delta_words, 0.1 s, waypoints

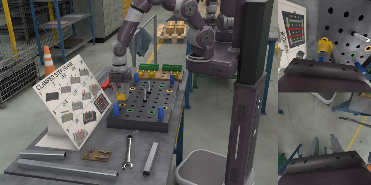R 454 463 1942, 0 100 0, -99 0 -13, 40. L -100 562 1248, 0 100 0, 98 -1 -21, 41. Base. Camera 643, -1 40 91, 100 3 0

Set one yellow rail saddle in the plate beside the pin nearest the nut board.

R right 0 tipaway 0 L away 1 tipaway 0 close 10
